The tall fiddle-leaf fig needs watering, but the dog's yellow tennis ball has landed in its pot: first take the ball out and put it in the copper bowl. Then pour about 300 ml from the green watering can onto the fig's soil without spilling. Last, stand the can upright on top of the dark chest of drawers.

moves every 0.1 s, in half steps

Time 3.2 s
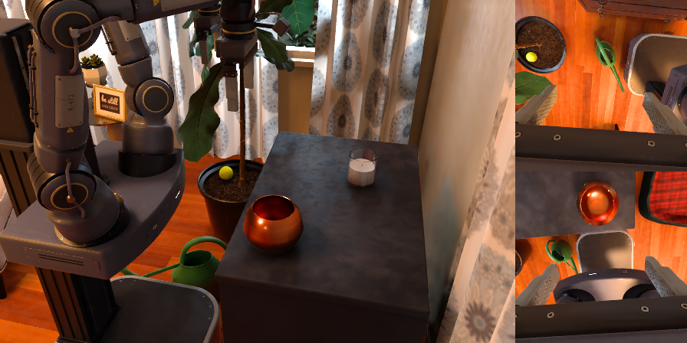C534 R494601473500600500476500403110e428548432 L467622600500600500476500403110e407548552

R498500499 L498498499
R484500484500504500500 L495504497500490500500
R462502457500508500500 L489512496500476500500
R446502438500510500500 L484518495500468500500
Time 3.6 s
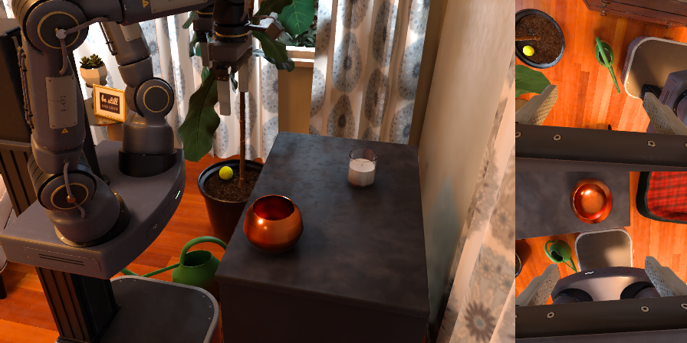C534 R489602468500600500472500404110e424547429 L465624599500600500487500401110e407548551

R441504434500512500500 L482520494500466500497
R443504435500512500500 L482520494500464500500
R443504435500512500500 L484520495501464498500
R443504435500512500500 L484520495501464498500
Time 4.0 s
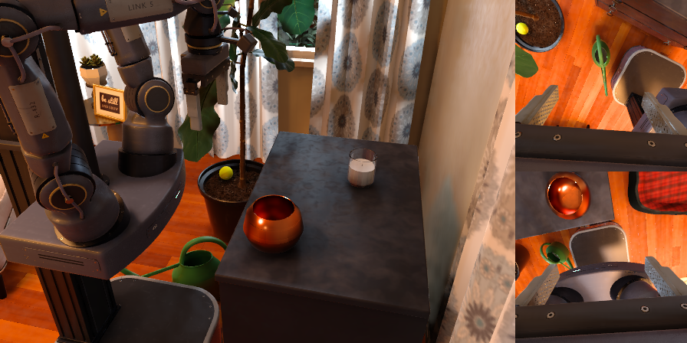C534 R477603454501600500464501407110e409547420 L462628598500600500512500401107e407547548

R443504435500512500500 L484520495500464500500
R444502437499512502500 L484520495500464500500
R444504437499512502500 L484520495500464500500
R444504437500512500500 L484520495500464500500
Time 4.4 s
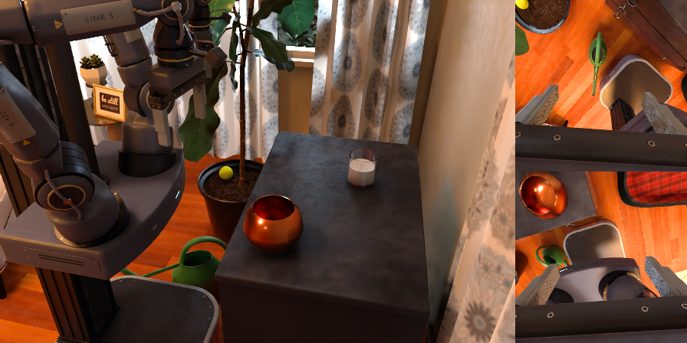C534 R466604441501600500456501410110e395550413 L459633597500600500538500408107e407547546

R443504435500512500500 L484520495500464500497
R445504436499512502500 L484520495500466500500
R444504437499512502500 L486522496500466500496
R444504437500512500500 L486522496500464500500
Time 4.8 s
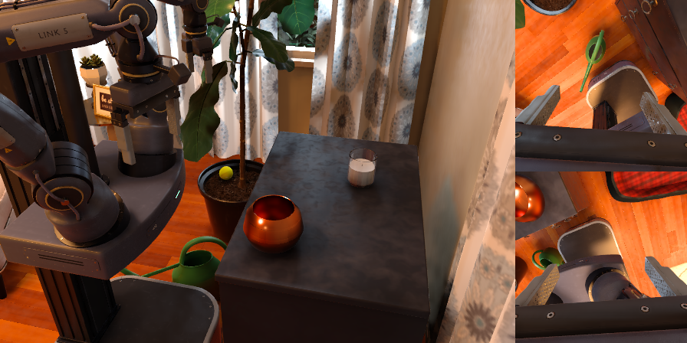C534 R454605428501600501448501414110e381554409 L456637597500600500560500420103e409546544

R446504438500512500500 L484520495500464500500
R443504435499512502500 L484520495500464500500
R445504436499512502500e444530493 L486520496500464500500
R445504436499512502500 L487522495500464500500
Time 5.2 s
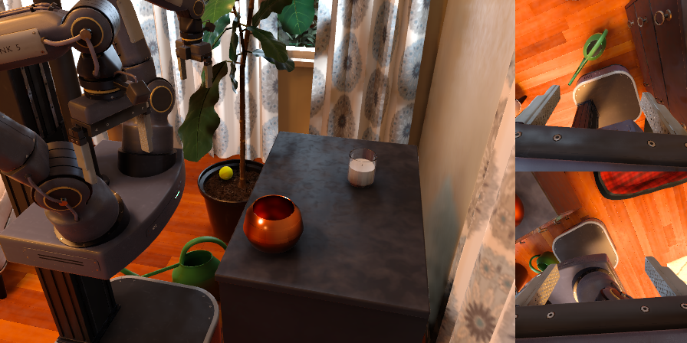C534 R443606414500600501441501419110e368560408 L453642596500600500579500439103e411546542

R446504438500512500500 L487520495500466500497
R459504455 L484520495500466500500
R481502477497504501500 L485520498500464500500
L489516498500474500500
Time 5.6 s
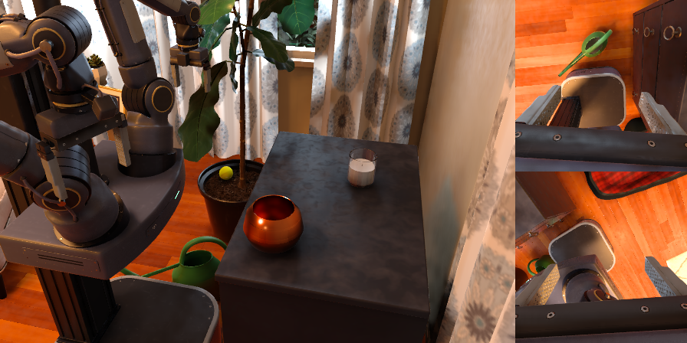C534 R436607406501600500437500422110e360565408 L450646595500600500592500461100e413545540

R502498501
R499498502500500500500 L498502499500498500500
hold
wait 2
L502500501
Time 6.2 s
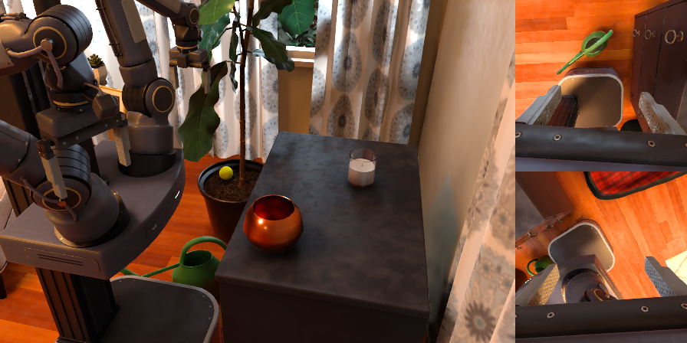C534 R436607406500600500437500422110e360565408 L450647595500600500593500463100e413545540

R500506500 L502504501e506504497
R500514500e501514498 L500512500e506512497
R500522500e501524498 L500522500e502524497
R500530500e501532498 L500530500e500532500
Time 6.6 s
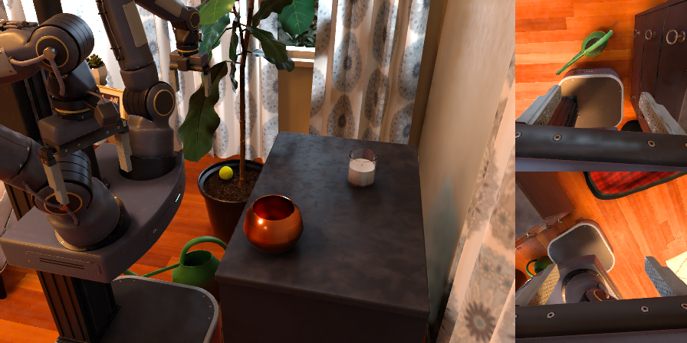C534 R436610406500600500437500422110e360568408 L450650595500600500593500463100e414548540

R500538500e500538500 L500538500e500538500
R502546501e499540502 L500546500e502540504
R500550500e499542502 L500552500e503542506
R500546500e500542500 L500548500e502542504
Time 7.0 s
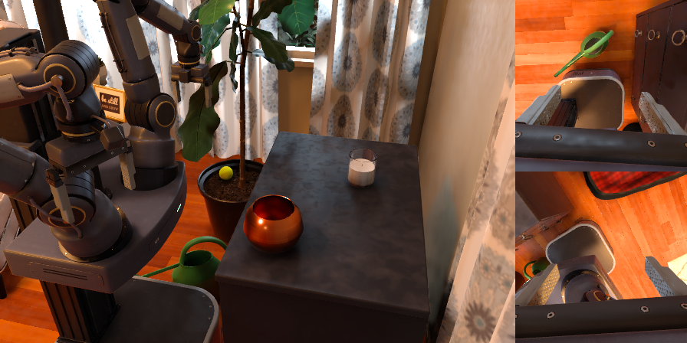C534 R436620406500600500437500422110e360576408 L450660595500600500593500463100e415556541

R500546500e498544499 L500548500e502544501
R502544501e500544500 L500542500e500544500
R500544500e500544500 L500542500e500544500
R500540500e500542500 L499540502e498544499
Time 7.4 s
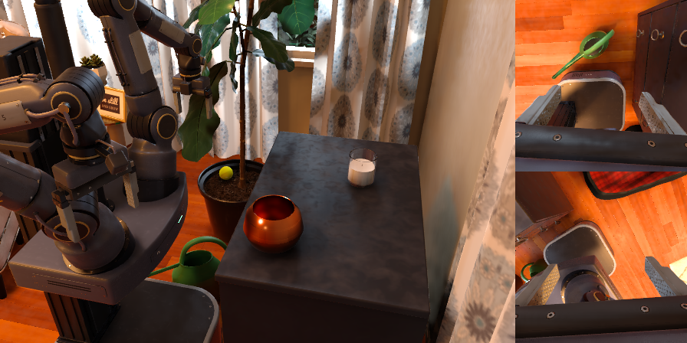C534 R436630406500600500437500422110e360585408 L450670594500600500593500463100e415565541

R500540500e500542500 L499540502e500542500
R500540500e500542500 L500540500e500542500
R500540500e500542500 L500540500e500542500
R500540500e500542500 L500542500e500542500
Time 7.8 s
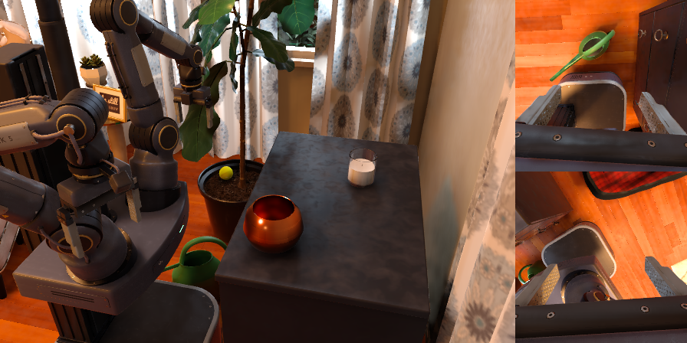C534 R436638406500600500437500422110e360594408 L450678595500600500593500463100e415574541

R500542500e500544500 L500542500e500544500
R500544500e500544500 L502544501e502542501
R500542500e500542500 L502542501e500542500
R501540503e500542500 L500540500e498544499
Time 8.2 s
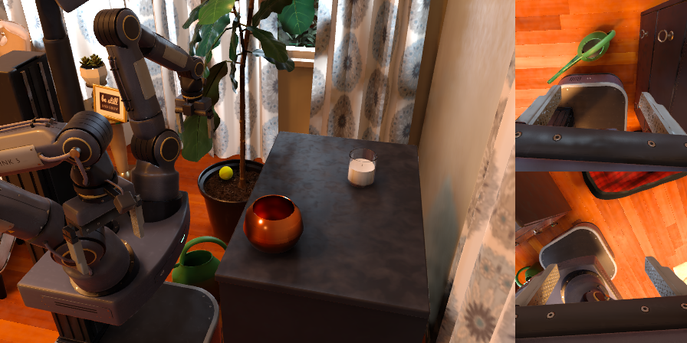C534 R436647406500600500437500422110e360603408 L450686595500600500593500463100e415583541

R502540501e500542500 L500540500e498542499
R500544500e500544500 L500544500e502544501
R500544500e500544500 L500546500e502544501
R500542500e500542500 L500542500e500542500
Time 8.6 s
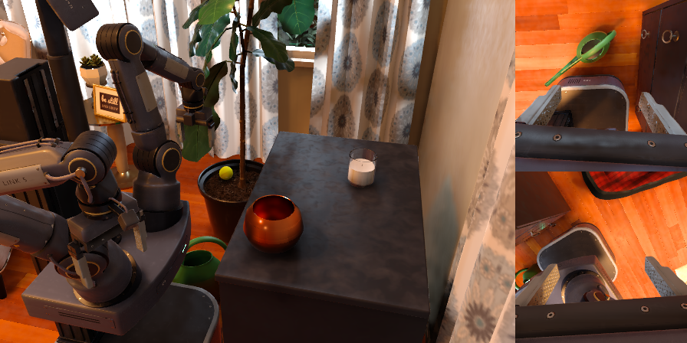C534 R436656406500600500437500422110e360612408 L450696595500600500593500463100e415592541

R500542500e500542500 L500542500e500542500
R500540500e500542500 L500540500e498542499
R500540500e500542500 L500540500e498542499
R500540500e500542500 L500540500e498542499
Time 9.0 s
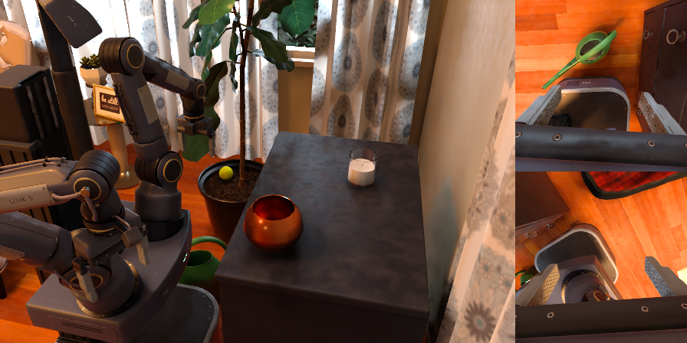C534 R436665406500600500437500422110e360621408 L450705595500600500593500463100e415601541

R500540500e500542500 L500540500e501542498
R500542500e500542500 L500542500e500542500
R500540500e500542500 L500540500e500542500
R499534502e500542500 L500534500e498542496
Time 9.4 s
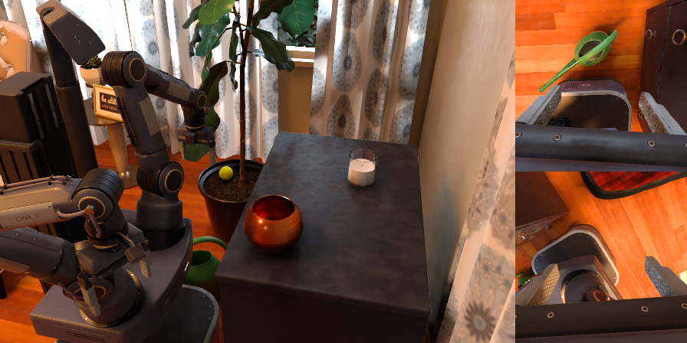C534 R436674406500600500437500422110e360629408 L450714595500600500593500463100e415609541

R499524502e503536499 L499524502e495538493
R500514500e503522499 L500516500e496524495
hold
L500502500
R500502500
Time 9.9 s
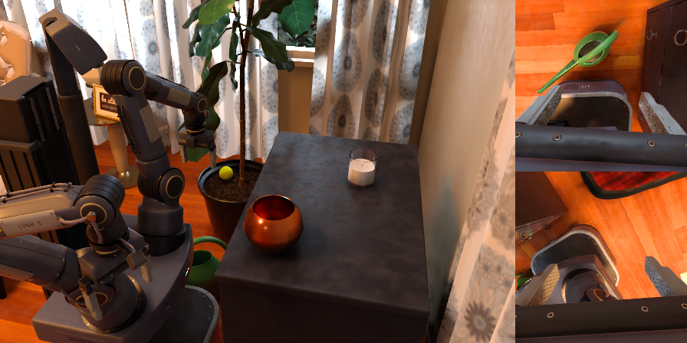C534 R436676406500600500437500422110e360634408 L450716595500600500593500463100e414615540

hold
hold
L520518542507496500500
L538536582515492497500
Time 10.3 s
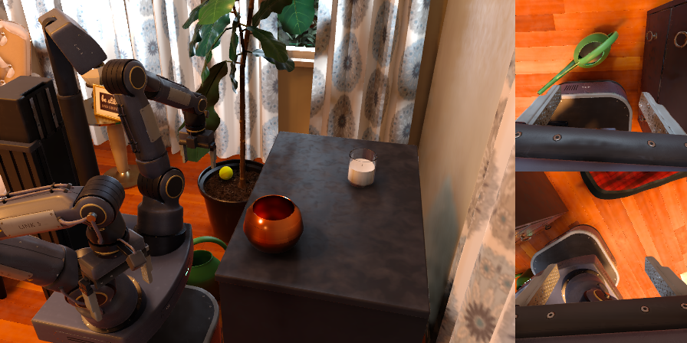C534 R436676406500600500437500422110e360635408 L451717598501600502593500464100e416614543

L546548600519492495500
L542550598520494493497
L540554599518494492500
L538556598518494492500
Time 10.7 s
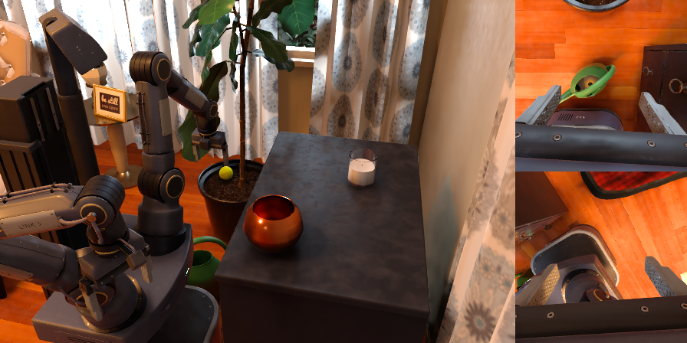C534 R436676406500600500437500422110e360635408 L460728618504599514595501469100e430616560

L536560597519492490500
L533562595521492491500
L528564595522494490500
L527568597523494488500
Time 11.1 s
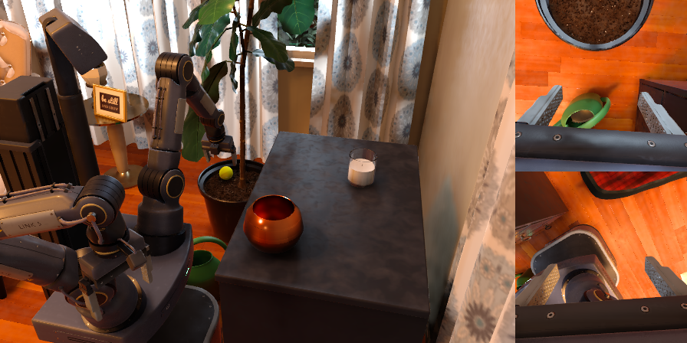C534 R436676406500600500437500422110e360635408 L466739636508596526596499474097e443624577

L522566594521492487500
L520568593521492487497
L517570595524492486500
L513568593527492486496
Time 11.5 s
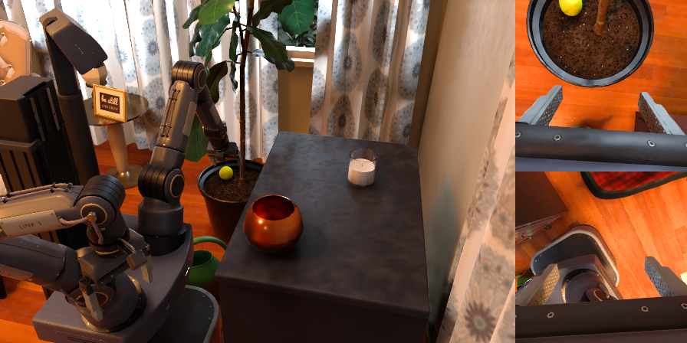C534 R436676406500600500437500422110e360635408 L471755658515589543598494479097e449636594

L507570596528490484500
L501568593529490482500
L495568592532490481500e483598573
L488566588534488481500e483604566
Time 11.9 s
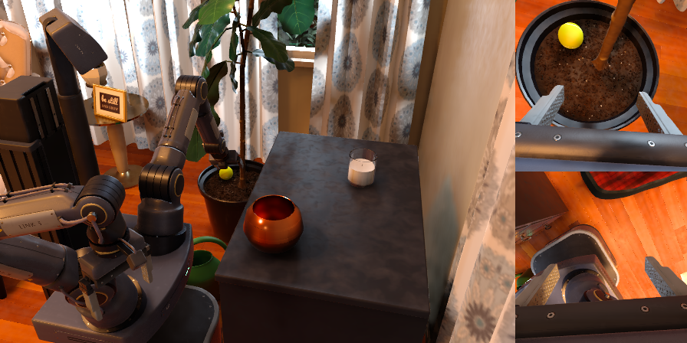C534 R436676406500600500437500422110e360635408 L471770677520577561598487484093e447655610

L482562580534488481500e479604557
L471560574534488481500e474606549
L466552559532488481497
L465542544528490484500
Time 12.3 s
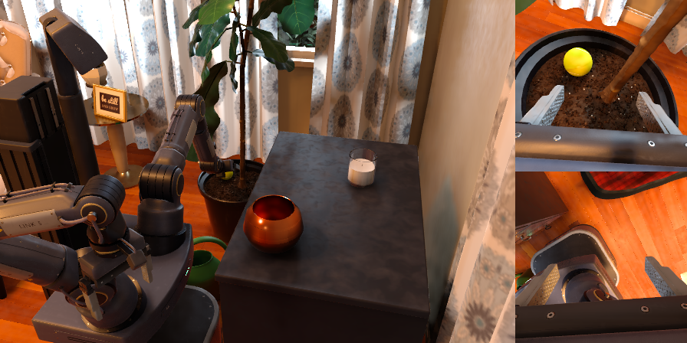C534 R436676406500600500437500422110e360635408 L466783692523558578597478488093e442676620

L476524525519494490500
hold
L499496502
hold
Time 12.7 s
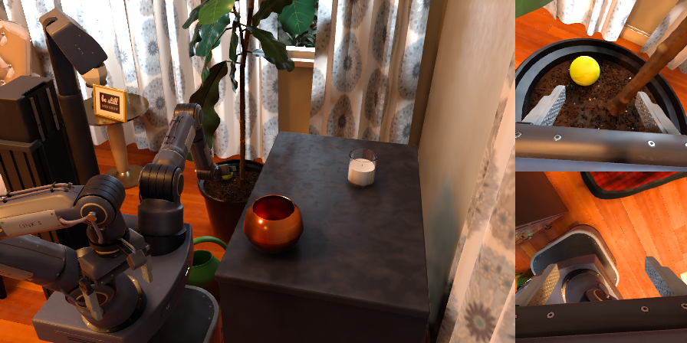C534 R436676406500600500437500422110e360635408 L462786696523550584596475489090e440683622

hold
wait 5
L494516531497496501500
L486534561495492501500
L487542571495490501500
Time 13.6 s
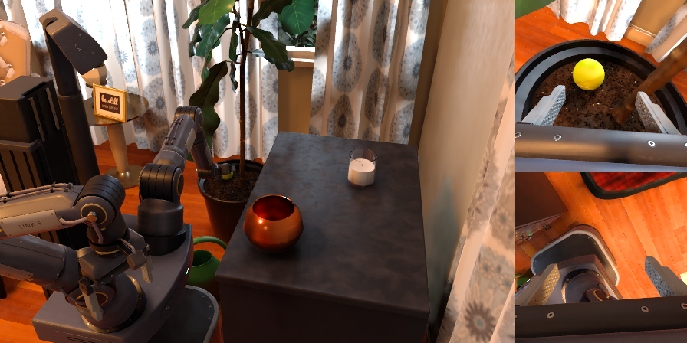C534 R436676406500600500437500422110e360635408 L461790702521552583596475492090e440688623

L491540567495492501500
L498542563497494501500
L500542560
L505542551503498499500
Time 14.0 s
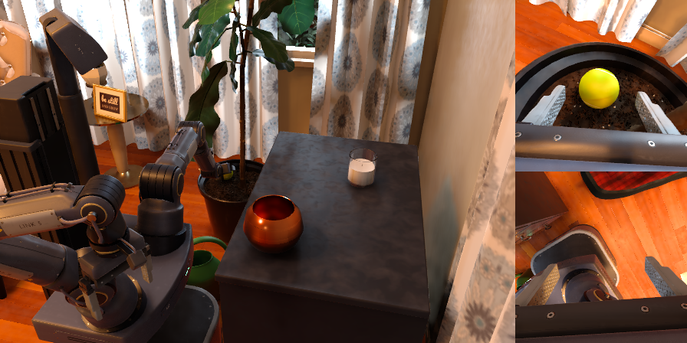C534 R436676406500600500437500422110e360635408 L460799716517554583597475497090e440703623

L508542546504498500500
L509534536505500499500
L508522526505500499500
L502508513
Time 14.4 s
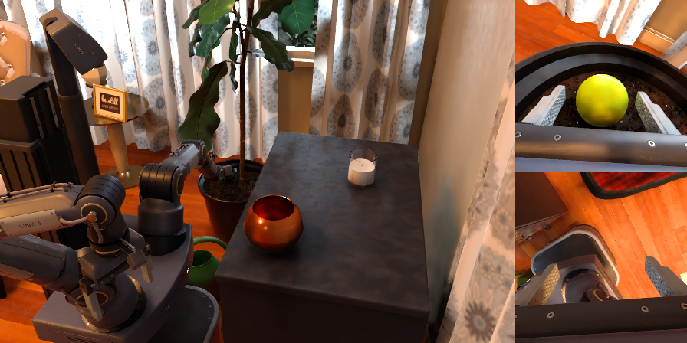C534 R436676406500600500437500422110e360635408 L461807724516551584597475496090e441721620

L502502504
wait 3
L500498500500500500494
hold
hold
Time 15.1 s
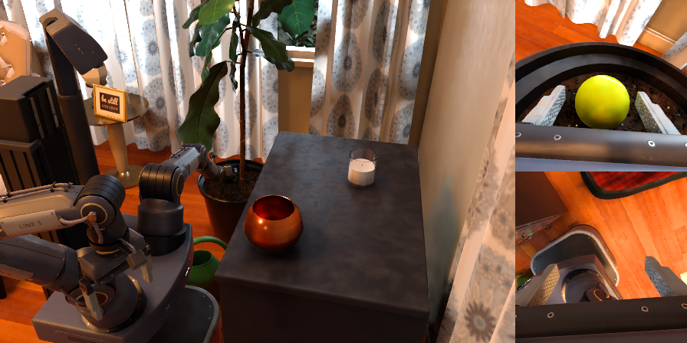C534 R436676406500600500437500422110e360635408 L462807724516551585597475496090e441723620

hold
hold
L501496498500500500494
hold
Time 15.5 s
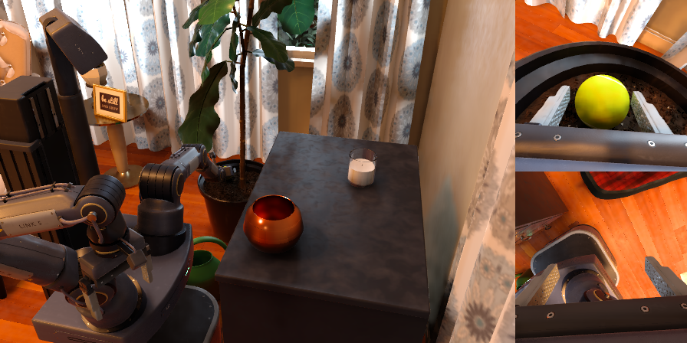C534 R436676406500600500437500422110e360635408 L462807724516551585597475496078e441722620

L500496500500500500494
hold
L498498499502500501494
hold
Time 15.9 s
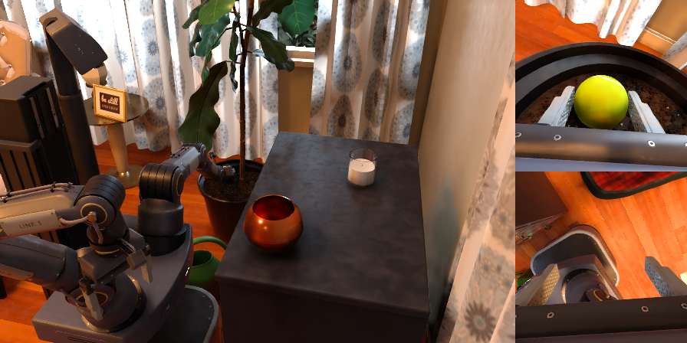C534 R436676406500600500437500422110e360635408 L462807724516550585597475496066e441722620

L500498500500500500494
L500498500
hold
L500498500500500500494
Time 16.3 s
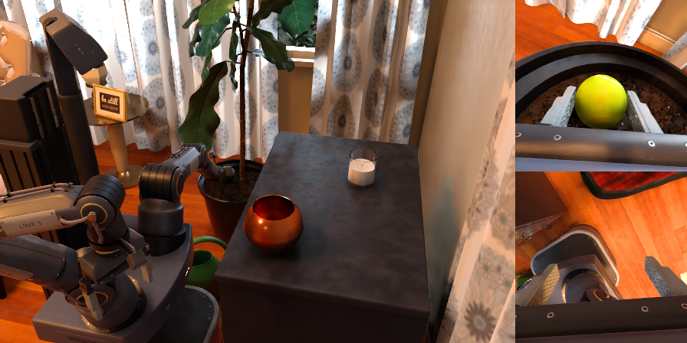C534 R436676406500600500437500422110e360635408 L462807724516551585597475496063e441722620

L500496500
hold
L500496500500500500494
L500498500500500500494
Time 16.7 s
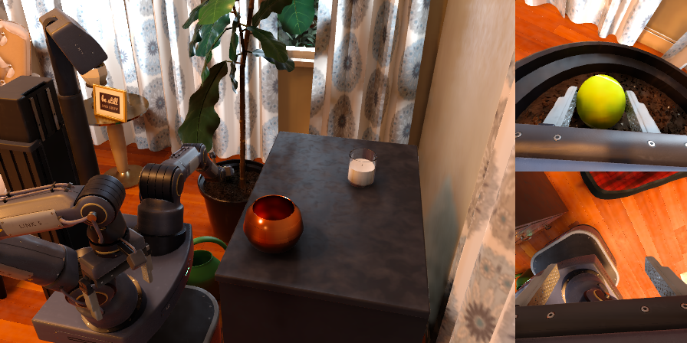C534 R436676406500600500437500422110e360635408 L462807724516551585597475496059e441722620

hold
L498488492501500498500
L492470482502498497494
L490454466
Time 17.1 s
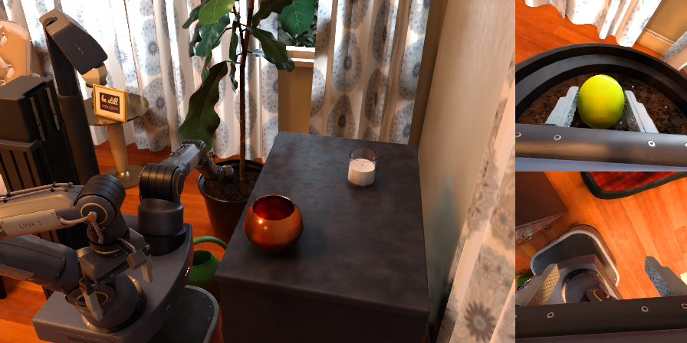C534 R436676406500600500437500422110e360635408 L461806723516550585597474496056e441717621

L492444447501498498504
L497442433499502502500
L502442425498506508504
L508446419496510514500
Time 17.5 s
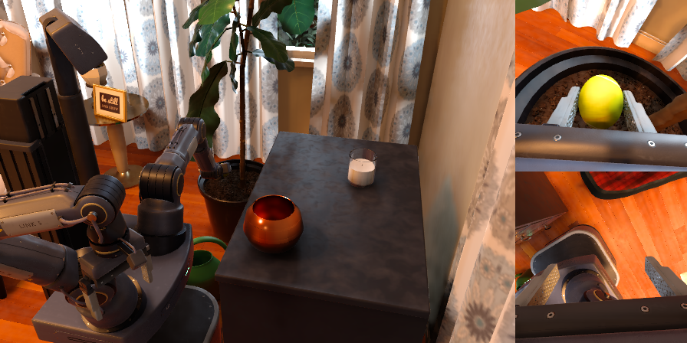C534 R436676406500600500437500422110e360635408 L460793710517551585597476496053e442695623

L513442410495516520504
L513438406491518523500
L514434404486520524504
L511432409479518525500
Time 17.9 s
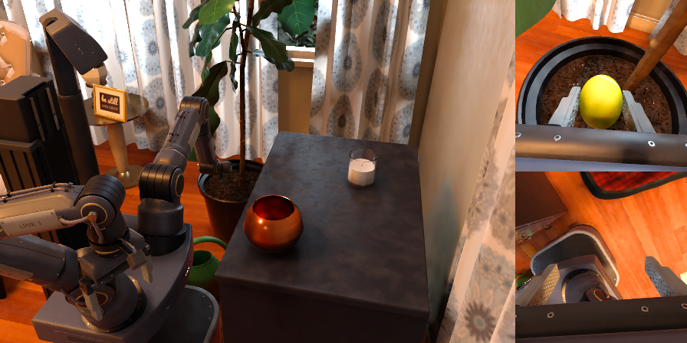C534 R436676406500600500437500422110e360635408 L463781691518558579598490485051e447673619

L512428412473518523504
L513428413469516521500
L515428414467516518500
L519426412466514515504
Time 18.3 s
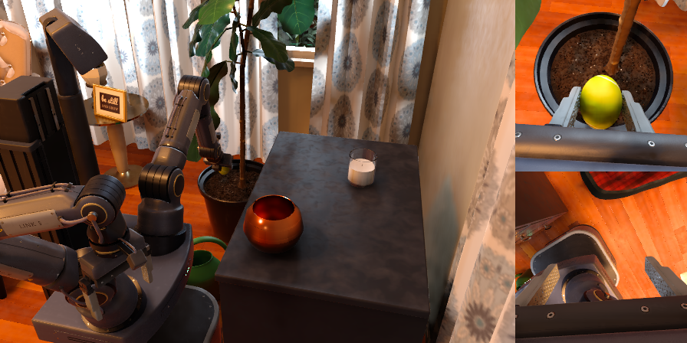C534 R436676406500600500437500422110e360635408 L466766672517576563597500474050e449650606

L522426411465514512500
L527426409466514510500
L531426407468514507500
L531428407471514506500
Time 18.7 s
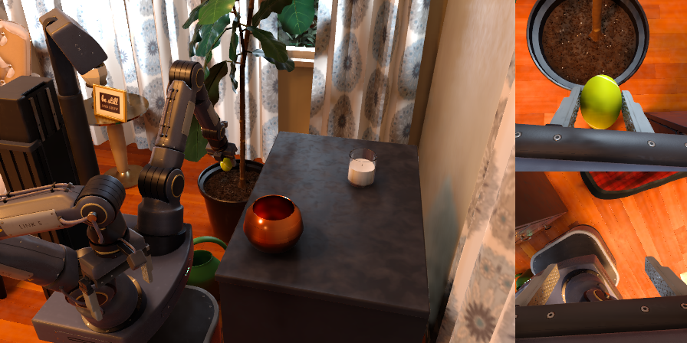C534 R436676406500600500437500422110e360635408 L471751654516589542594499465050e446632590

L533428408474516506504
L532428405476518505500
L529430406478518506500
L525428406480518507500
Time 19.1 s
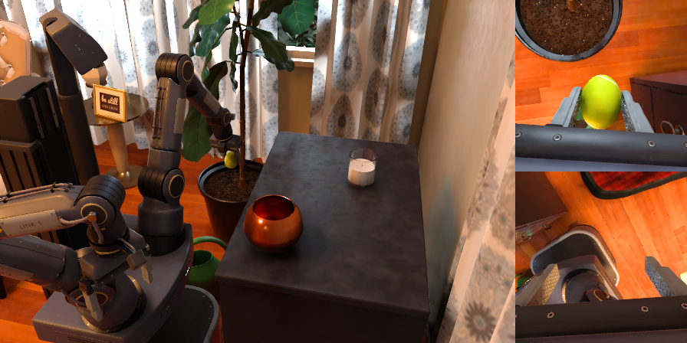C534 R436676406500600500437500422110e360635408 L477736634517595525589496455049e440622575

L518426404482518508500
L512424403485518510500
L504426405487518511500
L496432412490518513500
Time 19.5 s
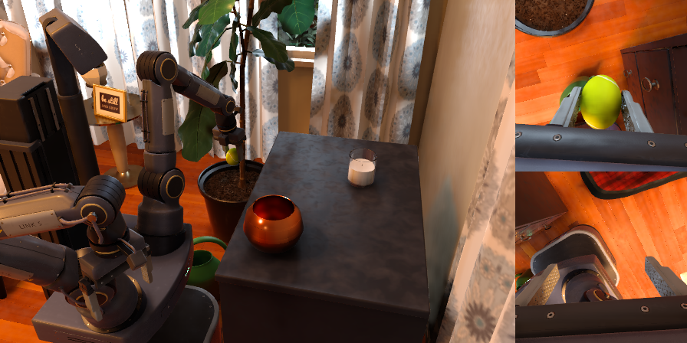C534 R436676406500600500437500422110e360635408 L480721615513598513583496444049e430616561

L491436421492516514500
L490452441496512511500
L494474471
hold
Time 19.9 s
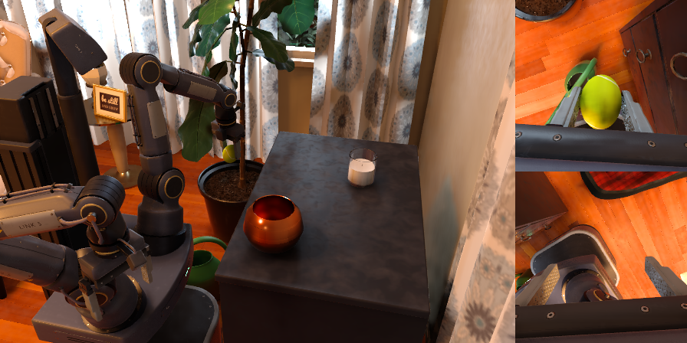C534 R436676406500600500437500422110e360635408 L478712603507599509578500438049e422615553

hold
hold
R500496500 L500496500
R500482500e500484500 L500482500e502484501
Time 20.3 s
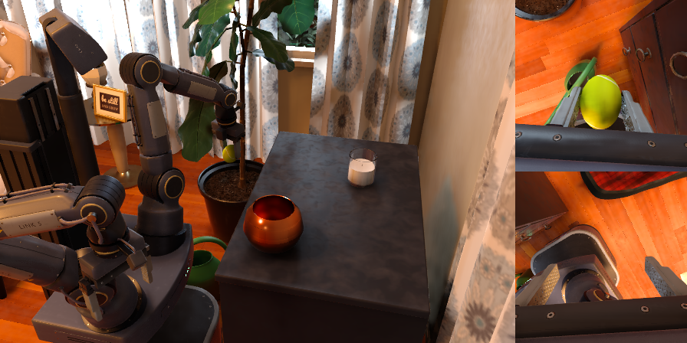C534 R436676406500600500437500422110e360635408 L478711603507599509578500438049e423615553

R500466500e500466500 L500466500e502466501
R500452500e500454500 L500450500e501454498
R500446500e502454501 L500446500e498454496
R500448500e502454501 L500448500e498456499
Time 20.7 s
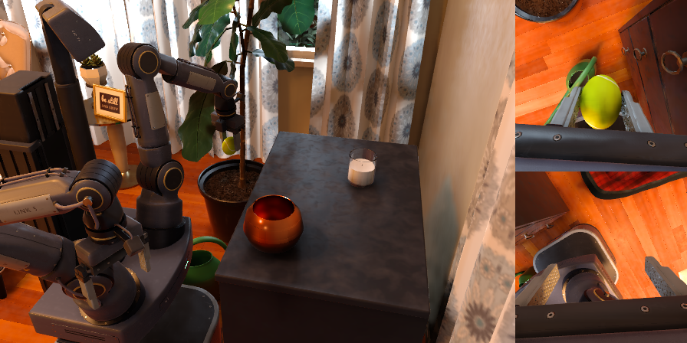C534 R436667406500600500437500422110e360626408 L478702603507599509578500438049e422607553

R500454500e500456500 L499454502e500458500
R500458500e500458500 L500456500e500456500
R500468500e497460501 L500466500e502458504
R500482500e497472501 L498482499e506470506
